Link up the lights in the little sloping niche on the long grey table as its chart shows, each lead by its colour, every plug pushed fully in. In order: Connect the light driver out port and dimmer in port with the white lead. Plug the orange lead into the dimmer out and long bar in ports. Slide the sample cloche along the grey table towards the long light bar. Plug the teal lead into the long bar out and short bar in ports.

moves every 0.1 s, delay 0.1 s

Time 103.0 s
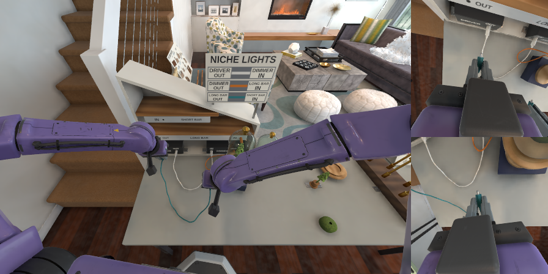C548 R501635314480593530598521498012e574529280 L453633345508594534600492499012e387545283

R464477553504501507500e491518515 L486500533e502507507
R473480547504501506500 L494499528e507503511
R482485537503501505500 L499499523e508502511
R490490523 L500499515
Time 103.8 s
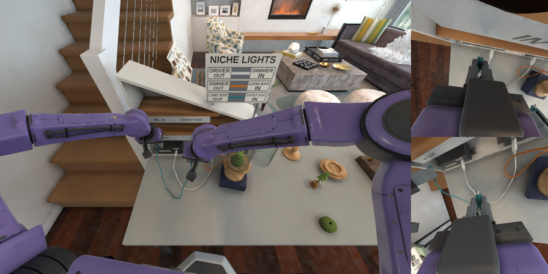C548 R485626335472589535595531499012e568537286 L446634361509593535600491499012e388548286

hold
hold
L497500504499499500500
L494501509
L494501513
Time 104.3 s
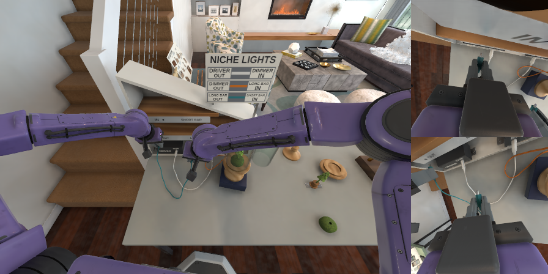C548 R485626335472589535595531499012e568537286 L446634361509593535600491499012e388548287

L496501514
L498500513
R500500500 L499499513
L500500513
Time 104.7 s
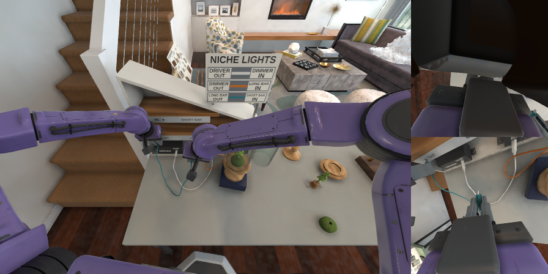C548 R485626335472589535595531499012e568537286 L445634365508594534600491500012e389548288

L500500514
L500500513
hold
hold
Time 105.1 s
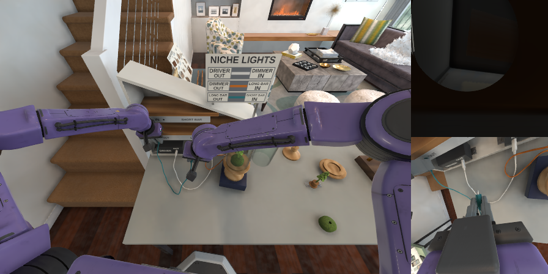C547 R485626336472589535595531499012e568537287 L445634368508594533600491500012e391549291

hold
R500501502 L500500504501500500500
R500500501500500500500 L500500501500500500514
L500500500
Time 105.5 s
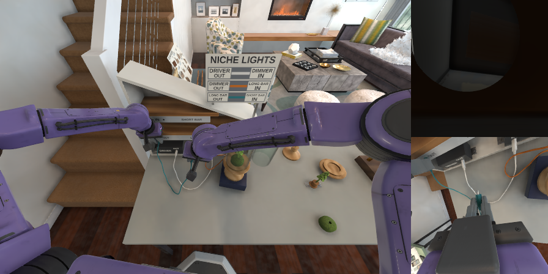C547 R485626336472589535595531499012e568537287 L444634368508594533600491500012e391549291

hold
hold
L500497497500499500508
L499489495e495499494
